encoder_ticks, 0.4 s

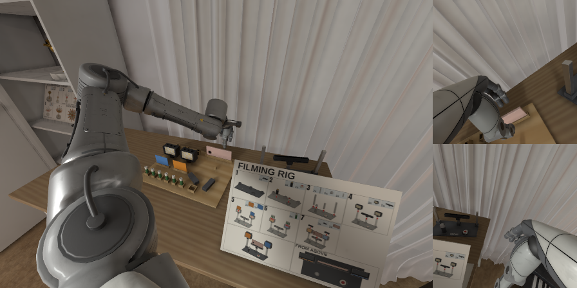R joints 69 57 -33 93 -100 83 -141, 649 -146 321, -10 28 -95, 98 21 -4, 104, tips 9 -10 133, 25 112 135, 7 113 135, -11 113 131. L joints 90 95 -110 116 50 -51 89, 621 522 155, 3 1 -100, -87 -49 -3, 45, tips 14 -20 134, 26 -81 135, 7 -81 135, -11 -43 71. Torso joints 667. Base. Head 46 33. Camera 122 71 586, 58 61 -55, 72 -69 0
2836,2701,1671,3109,905,2987,446,104,9,-10,133,25,112,135,7,113,135,-11,113,131,3069,3131,798,3371,2617,1465,3064,45,14,-20,134,26,-81,135,7,-81,135,-11,-43,71,667,0,0,2048,2576,2421

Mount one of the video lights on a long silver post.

2836,2701,1670,3108,905,2987,446,104,9,-10,133,25,112,135,7,113,135,-11,113,131,3019,3247,777,3351,2636,1596,2920,44,13,-20,134,26,-81,135,7,-81,135,-11,-44,71,667,0,0,2048,2575,2421
